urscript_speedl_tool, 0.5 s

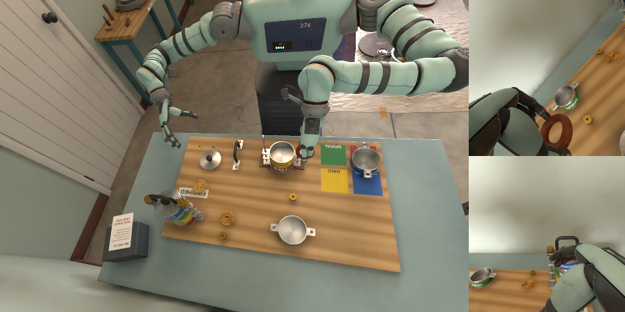R -251 532 402, 70 64 -32, -39 -4 -92, 81, tips 13 -17 100, 18 95 101, 3 95 102. L 91 570 313, 0 100 0, 17 0 99, 30, tips 13 -9 105, 13 -66 106, 5 -37 58. Base. Camera 775, -17 86 48, 98 19 0

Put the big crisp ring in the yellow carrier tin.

speedl(in_tool([-0.001, 0.000, -0.001, 0.00, 0.00, 0.00]), a=5) # right
rq_move(0) # right
set_thumb([0.000, 0.000, 0.000]) # right
set_index([0.000, 0.000, 0.000]) # right
set_middle([0.000, 0.000, 0.000]) # right
speedl(in_tool([0.127, 0.110, 0.011, 0.01, 0.00, -0.02]), a=5) # left
rq_move(207) # left
set_thumb([0.002, 0.002, 0.000]) # left
set_index([0.000, 0.000, 0.000]) # left
set_middle([0.000, 0.000, 0.000]) # left
set_base([0.000, 0.000, 0.000])
